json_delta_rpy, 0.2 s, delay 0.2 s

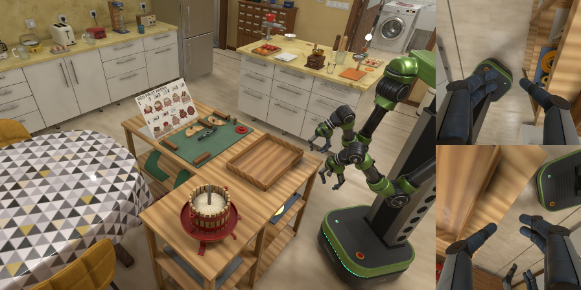R 471 -154 933, 11 4 -99, -96 26 -9, 38, tips 0 -28 145, 12 26 147, -12 27 147. L 509 63 891, -4 5 -100, 57 -82 -7, 37, tips 0 28 145, 12 -26 147, -12 -26 147. Base. Camera 1273 888 1844, -18 -78 -60, -98 21 2

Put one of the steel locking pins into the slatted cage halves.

{"right": {"position": {"x": 0.6, "y": 0.8, "z": -0.2}}, "left": {"position": {"x": 0.8, "y": 1.2, "z": -0.4}, "rotation": {"roll": -0.1, "pitch": 0.0, "yaw": 0.5}, "grip": 0.30}, "base": {"forward": -3.8, "left": -51.3, "turn_left": -1.1}}
